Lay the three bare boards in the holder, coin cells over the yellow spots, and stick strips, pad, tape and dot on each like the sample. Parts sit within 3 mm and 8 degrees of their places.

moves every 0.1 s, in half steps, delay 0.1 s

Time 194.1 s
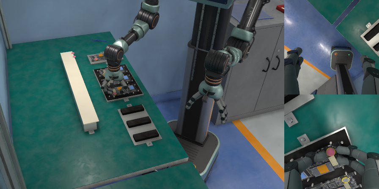C538 R475748569500600500400500502019t500481629i512518631m488517631e516674637 L572701483500600500413500549126t500575645i512426647m488426647e609667548

R494496500500500502500
R487494499500500506500
R484496500501500510500
R486498501501500510500
R490500501
R494502501
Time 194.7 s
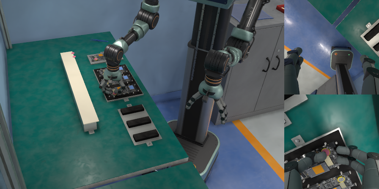C538 R472748569494600500400494502019t500481629i512518631m488517631e516674636 L572701483500600500413500549126t500575645i512426647m488426647e609667548

R498506500
R500506502
hold
hold
hold
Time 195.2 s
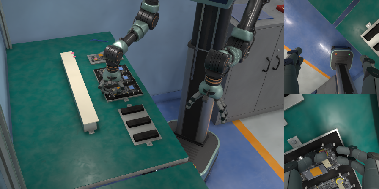C538 R471749569493600500400493502018t500482629i512518631m488517631e515674636 L572701483500600500413500549126t500575645i512426647m488426647e609667548

Rt500499501
hold
Rt500499502
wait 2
R495488512500494500500t500498502
R484476525500486500500
R460472553502470500500t500499500
R436476582501454498500t500500499
R425480602501446498500
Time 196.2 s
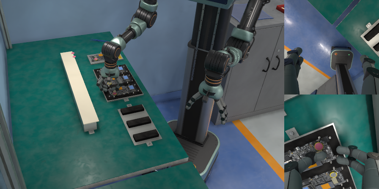C538 R467745574493600500401493491020t500480631i512518631m488517631e511673642 L572701482500600500413500549126t500575645i512426647m488426647e609667548

R418482607501444498500
R418484607503442497500
R416484610503440497500
R418484607503442497500
R416482610503442497500
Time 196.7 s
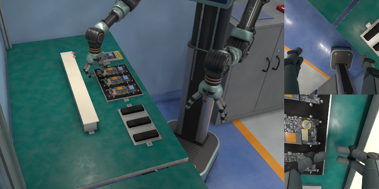C538 R446741600496600499417497444020t500481630i512518631m488517631e489659665 L572701483500600500413500549126t500575645i512426647m488426647e609667548

R416482610501440498500
R420484607501440498500
R421488603501444498500
R424492598503446497500
R437498584501452498500
